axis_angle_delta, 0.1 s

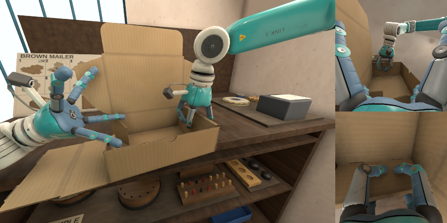R 505 -107 41, 22 8 -97, 87 -46 16, 33, tips 0 -18 121, 17 0 121, 0 29 121, -28 0 121. L 421 95 138, 18 -92 34, -74 10 67, 126, tips 0 94 108, 94 0 110, 0 -93 111, -93 0 112. Base. Head -5 21. Camera 169 -7 204, 93 -7 -35, -8 -100 0

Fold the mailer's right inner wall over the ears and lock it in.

right position: 0.2 -0.7 -0.9; rotation: 0.20 -0.97 -0.14 3.7; gripper: 1.8; thumb: 0.0 0.7 -0.2; index: -0.7 0.0 -0.2; middle: 0.0 -0.6 -0.2; ring: 0.6 0.0 -0.2
left position: 0.2 0.2 -1.1; rotation: 0.87 0.35 0.35 1.2; index: 0.0 0.0 -0.1; middle: 0.0 -1.1 -1.7; ring: -1.2 0.0 -1.7
